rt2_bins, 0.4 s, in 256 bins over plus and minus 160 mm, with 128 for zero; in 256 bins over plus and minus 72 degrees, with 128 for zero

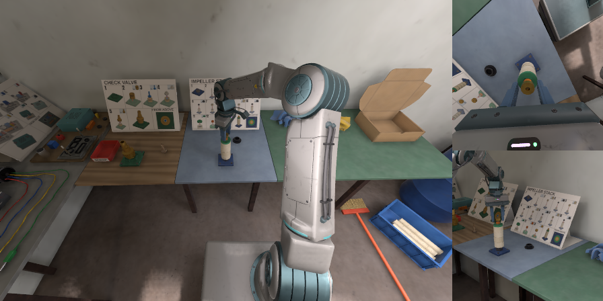R 592 157 985, 1 0 -100, -90 43 -1, 39. Camera 3 151 1524, 67 1 -74, 1 -100 0

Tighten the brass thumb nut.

0 128 128 129 127 129 209 165
